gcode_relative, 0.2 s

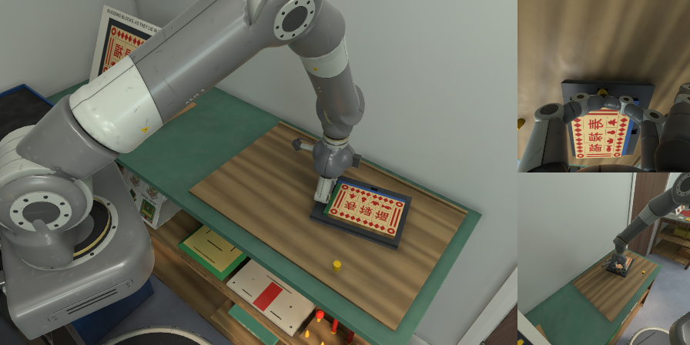R 637 64 49, 4 3 -100, 82 57 5, 0, tips 0 -12 158, 30 124 158, 0 8 160, -30 122 160. Camera 124 -485 805, 36 64 -68, 87 -49 0

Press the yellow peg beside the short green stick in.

G91 G1 X-0.1 Y-0.1 Z-6.8
M100 (index) 0.0 -3.2 3.2
M100 (middle) 0.0 -1.4 0.1
M100 (ring) 0.0 -3.6 3.4
